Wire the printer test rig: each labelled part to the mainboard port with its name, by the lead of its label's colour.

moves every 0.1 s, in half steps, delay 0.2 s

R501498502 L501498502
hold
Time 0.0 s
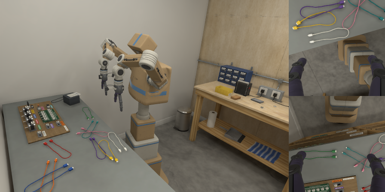C522 R424640610500600500539500408126t500426646i500574647e424555663 L462636538500600500461500592126t500575646i500426647e509552511

R501498504
hold
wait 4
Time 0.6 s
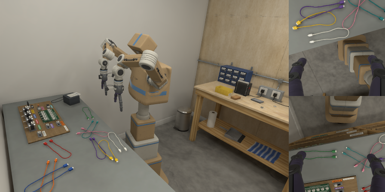C522 R424640610500600500539500408126t500426646i500574647e424555663 L462636538500600500461500592126t500575646i500426647e509552511

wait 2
B499499502
B497497507
L503496505 B494495514
B490492521
B486489528
B483486535
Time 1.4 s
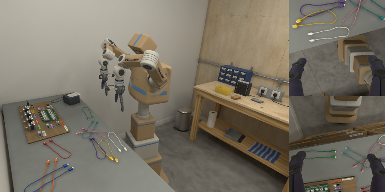C522 R426640609500600500542500409126t500426646i500574647e424555663 L466636538500600500458500591126t500575646i500426647e514551514

B481483542
B478481548
B475479553
B473476559
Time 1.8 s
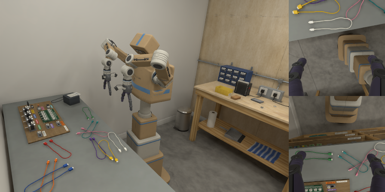C522 R433640609500600500551500414126t500426646i500574647e425555662 L480636543500600500448500586126t500575646i500426647e532551525

B471473564
B468471571
B466470573
B465468577
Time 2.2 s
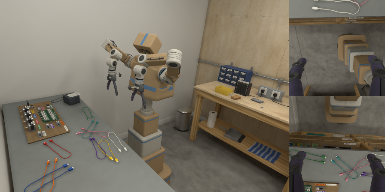C522 R444640610500600500566500425126t500426646i500574647e427555661 L502636554500600500434500575126t500575646i500426647e557551546

B464466580
B462464585
B461464586
B461464588
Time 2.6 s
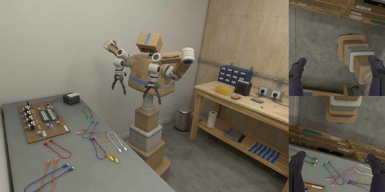C522 R457640615500600500581500441126t500426646i500574647e429555661 L527636573500600500419500558126t500575646i500426647e583552578

B461463589
B461463587
B460463588
B460463588
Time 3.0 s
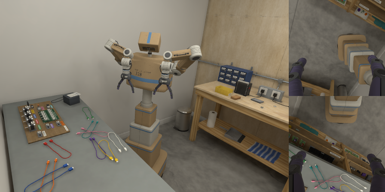C522 R470640623500600500593500464126t500426646i500574647e432555660 L548636600500600500407500536126t500575646i500426647e601552619

B462465585
B462465584
B464466580
B465468577
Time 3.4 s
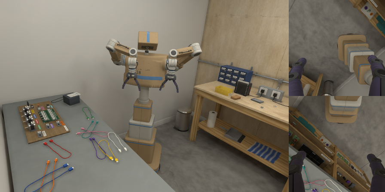C522 R481640635500600500599500488126t500426646i500574647e435555661 L563636632500600500401500511126t500575646i500426647e609552664

B466469575
B469471569
B471473565
B473476560
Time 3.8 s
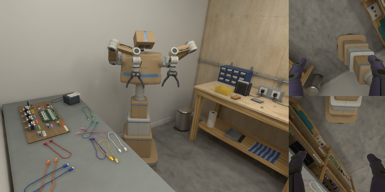C522 R488640646500600500599500510126t500426646i500574647e437556662 L568636662500600500401500489126t500575646i500426647e606552702

B475478554
B477480548
B480483542
B484486536
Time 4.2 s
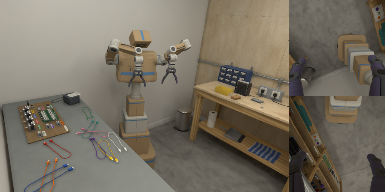C522 R491640656500600500596500527126t500426646i500574647e438556663 L567636684500600500404500473126t500575646i500426647e599552729

B488489527
B490492521
B493495514
hold
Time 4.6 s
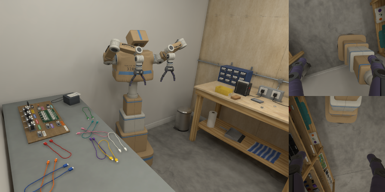C522 R492640662500600500593500536126t500426646i500574647e439556663 L565636698500600500407500464126t500575646i500426647e593552744

hold
hold
hold
hold
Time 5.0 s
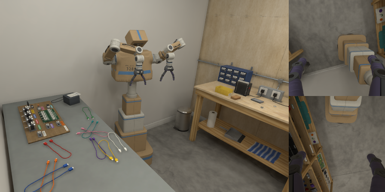C522 R493640663500600500593500538126t500426646i500574647e439556664 L565636700500600500407500462126t500575646i500426647e593552745

R492498500503496495500t500503500i500497500
R487500495507494489500t500512500i500488500
R481504487512488478500
R474506479516484469500t500510499i500489499
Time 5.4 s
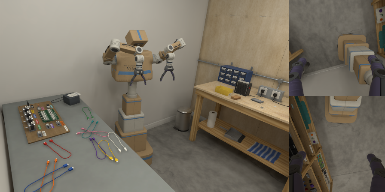C522 R492640663502600502592497539126t500428646i500572647e436556661 L565636700500600500407500462126t500575646i500426647e593552745

R468508478517480463500t500507500i500490500
R464510479516480461500t500506500i500489500
R464512481514480458500t500505500i500488500
R461514482511482457500t500506500i500489499
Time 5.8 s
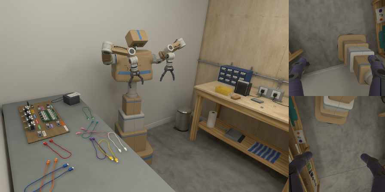C522 R488642659523596514583473548099t500441646i500556647e413564651 L565636700500600500407500462126t500575646i500426647e593552746

R461516484509486455500t500507500i500489494
R456518487505488454500t500508500i500488489
R452518492501490453500t500508499i500487485e387566524
R448518495499490452500t500508496i500489489
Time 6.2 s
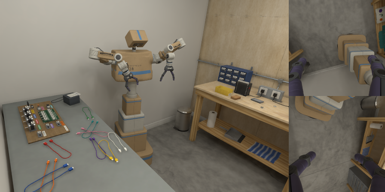C522 R481645655549583525564446554076t500449646i500541643e389579650 L565636700500600500407500462126t500575646i500426647e593552746

R444518501497494452500t500508492i500490494
R437518505496496452500t500508490i500490499
R427518513491500452500t500512488i500495500
R415518520489502454500t500510492i500495500
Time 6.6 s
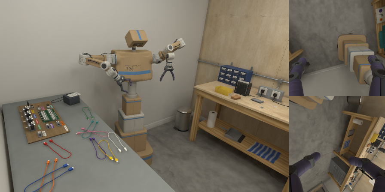C522 R471649654573563528539428558051t500460640i500527631e366592660 L565636700500600500407500462126t500575646i500426647e593552746

R404520530485506461500t500508495
R400520537485508468500t500505499
R395518542487510476500t500505499
R394516546489508487500t500506500
